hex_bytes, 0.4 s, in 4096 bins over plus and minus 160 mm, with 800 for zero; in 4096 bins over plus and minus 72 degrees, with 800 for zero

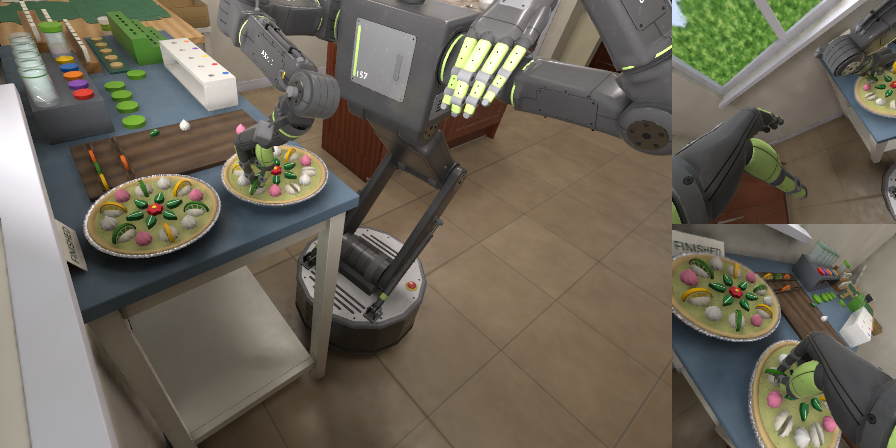R -120 424 574, -2 100 0, -88 -2 47, 0, tips 15 39 124, 16 55 125, 7 45 63, -10 43 56, -22 42 51. L 210 194 506, 0 100 0, 69 0 73, 96, tips 15 12 123, 21 -106 124, 4 -106 125, -13 -107 122, -28 -104 102. Base. Camera 1339, 5 68 74, 100 -8 0

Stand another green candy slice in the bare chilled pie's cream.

7FE8047C1800800800FFF7F574F8347E28BD8388008008008008008008008008007FC802801800800800000800800800800800800800800800800800800800800800800800800
